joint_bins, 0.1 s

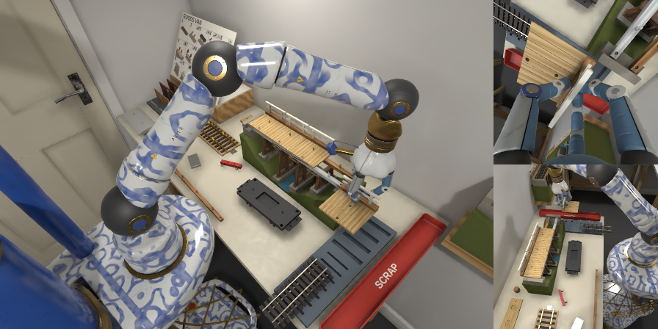R joints 13 44 -46 77 27 76 -48, 446 -342 216, -11 2 -99, 98 -18 -11, 11, tips 0 -18 146, 9 8 143, -8 8 143. Torso joints 572. Base. Camera -23 -452 778, 49 51 -71, 64 -76 -10

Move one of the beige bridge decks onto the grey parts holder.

131 132 131 134 131 117 124 1 128 128 128 128 128 128 128 128 128 128 128 128 128
